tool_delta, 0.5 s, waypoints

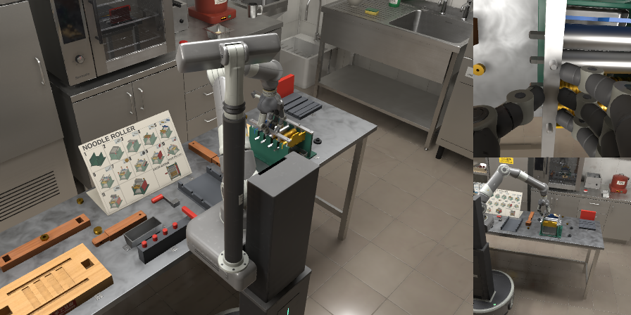R 156 1079 1698, 5 100 4, 72 -7 69, 12, tips 0 -20 175, 30 16 178, 0 15 178, -30 15 178. Base. Camera 2115, 0 59 81, 100 -1 0

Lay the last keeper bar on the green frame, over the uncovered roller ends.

R501499512500500500489t500523490i500489496m500489496r500487495 B500500500
